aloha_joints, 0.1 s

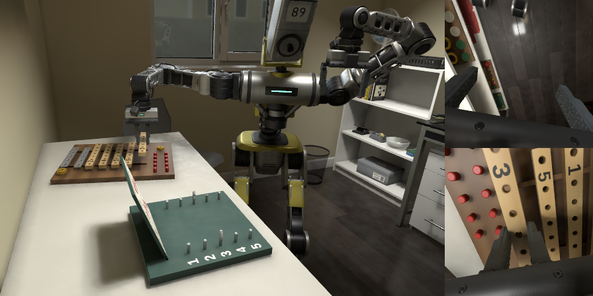R joints 86 123 -84 124 -87 91 -12, 195 -497 89, 0 0 -100, 24 -97 0, 23. L joints 149 42 -108 111 -42 97 -114, 306 153 321, 0 0 -100, 0 100 0, 110. Torso joints 288. Base. Camera 1288 -175 486, -94 -3 -35, -4 100 4
[2.598, 0.727, -1.881, 1.942, -0.736, 1.696, -1.995, 1.00, 1.504, 2.141, -1.474, 2.165, -1.523, 1.584, -0.215, 0.21, 0.288, 0.000, 0.000, 0.000]

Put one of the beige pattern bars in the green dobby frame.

[2.597, 0.728, -1.882, 1.942, -0.737, 1.695, -1.995, 1.00, 1.483, 1.983, -1.419, 2.162, -1.501, 1.611, -0.076, 0.00, 0.288, 0.000, 0.000, 0.001]
